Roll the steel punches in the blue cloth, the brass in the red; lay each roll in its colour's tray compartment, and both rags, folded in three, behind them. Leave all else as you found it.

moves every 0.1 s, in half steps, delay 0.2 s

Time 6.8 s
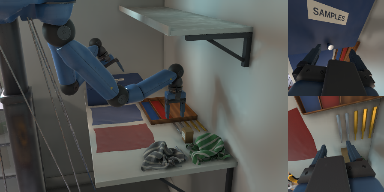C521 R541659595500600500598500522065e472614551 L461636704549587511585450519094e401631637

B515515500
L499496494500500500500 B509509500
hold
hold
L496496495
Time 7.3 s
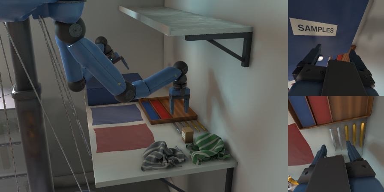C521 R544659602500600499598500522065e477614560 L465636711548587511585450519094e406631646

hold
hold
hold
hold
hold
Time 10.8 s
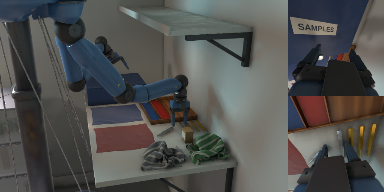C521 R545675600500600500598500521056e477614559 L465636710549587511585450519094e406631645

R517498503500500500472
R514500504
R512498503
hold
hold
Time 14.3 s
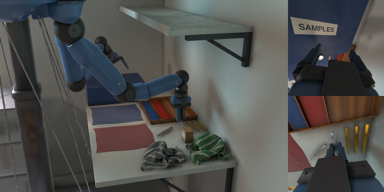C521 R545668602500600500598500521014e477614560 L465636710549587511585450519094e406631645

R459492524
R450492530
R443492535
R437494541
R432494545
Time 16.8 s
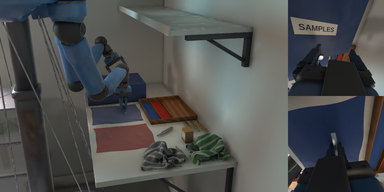C521 R470674653500600500598500521014e445618577 L464636710549587511585450519094e406631645

R500512500
R501512498
R501508498
R500506500
hold
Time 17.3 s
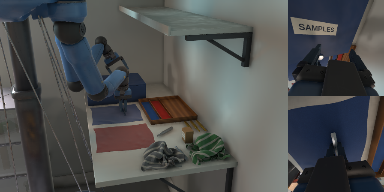C521 R469678653500600500598500521014e445618577 L464636710549587511585450519094e406631645

hold
hold
R500500500500500500510
hold
hold
hold
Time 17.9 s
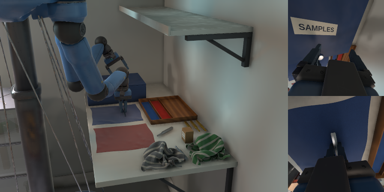C521 R469678653500600500598500521014e445618577 L464636710549587511585450519094e406631645

hold
hold
hold
hold
hold
hold
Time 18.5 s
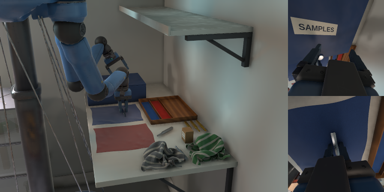C521 R469678653500600500598500521024e445618577 L464636710549587511585450519094e406631645

R498498499500500500503
R498490499
R501480498500500500504
R503470495500502500500
R505464492500504500503
R506462487500506500500
R509468482500508500500
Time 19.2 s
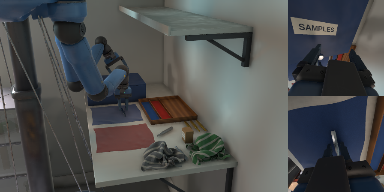C521 R470673653500600500598500521029e445619576 L464636710549587511585450519094e406631645

R514480478498510499500
R524488470498512499500
R534490460500518500500
R542492451500522500500
R549492444499524502500
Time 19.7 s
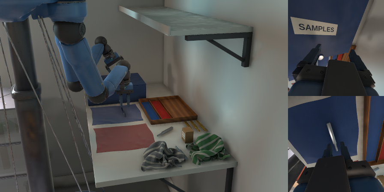C521 R475666645501600500600499509029e447621571 L464636710549587511585450519094e406631645

R555494438500528500503
R561496432500530500500
R565500427500532500500
R567502427500534500500
R568504425498534499500
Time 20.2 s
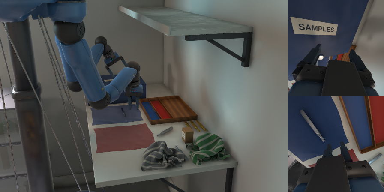C521 R491665627500600501598500482032e450625561 L464636710549587511585450519094e406631645

R569506423498534499500
R569508423500534500500
R567510427500532500500
R564510432498530499500
R560512434498530499500
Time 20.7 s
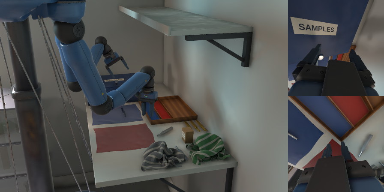C521 R508667609500600501589501454032e454626552 L464636710549587511585450519094e406631645

R554510440498526499500
R549510448500524500500
R541508457500520500500
R532506464498516499500
R522502476498510499500
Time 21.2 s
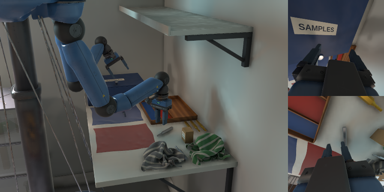C521 R524670592499600501574501433032e459626548 L464636710549587511585450519094e406631645

hold
hold
hold
hold
R502508501
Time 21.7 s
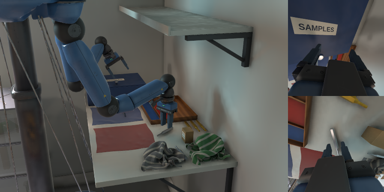C521 R527670588500600500570500429032e460625548 L464636710549587511585450519094e406631645

R502514501500498500495
R501516503
R501520503500498500494
R501522503
R500520500501500498496
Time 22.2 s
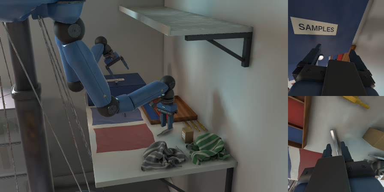C521 R528674589500600500571500429032e460625548 L465636710549587511585450519094e406631645

R500518500
R500514500
R500508500
hold
hold
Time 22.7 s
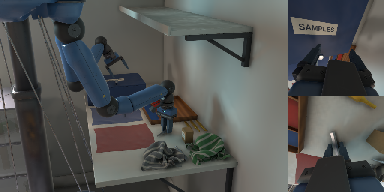C521 R528679589500600500571500429024e459626548 L464636710549587511585450519094e406631645

R500498500500500500494
hold
hold
hold
R500500500500500500494
hold
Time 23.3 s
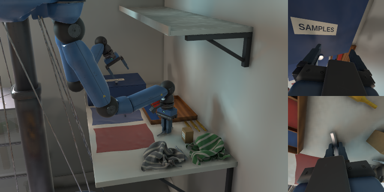C521 R528679589500600500571500429014e459626548 L464636710549587511585450519094e406631645

R500500500500500500495
hold
R500500500500500500495
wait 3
R497488501500498500500
R496478500
R494470501500498500500
R494466501500496500500
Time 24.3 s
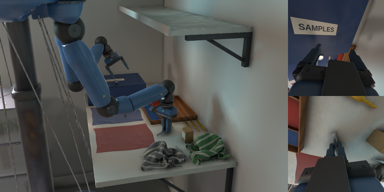C521 R527676589501600500571500430014e459626548 L465636710549587511585450519094e406631645

R494468501500496500500
R492474502500496500500
R487480506500494500500
R484486511500492500500
R477488518501490498500
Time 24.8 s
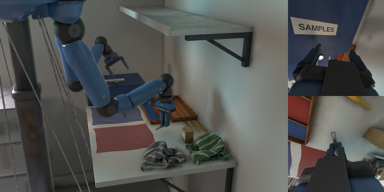C521 R525669590501600500575500434014e458626548 L465636710549587511585450519094e406631645

R469490528500486496500
R462490535500482493500
R457490542500480493500
R453492548503478492500
R448494553501478491500
